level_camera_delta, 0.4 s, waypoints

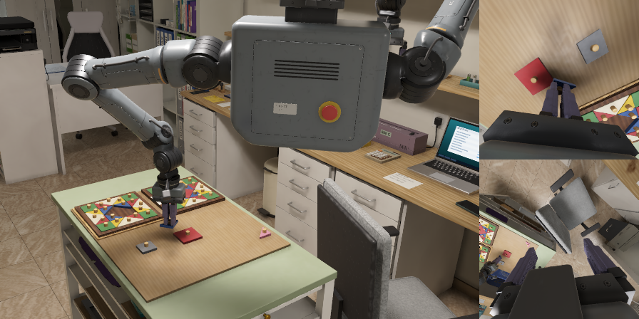R 459 335 1579, 0 100 0, 99 0 -17, 94. L -203 798 1394, 0 100 0, -99 0 13, 11. Base. Camera 866, 1 39 92, 100 -2 0

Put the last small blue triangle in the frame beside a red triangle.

R500500500 L421499566500451500489 B500500500
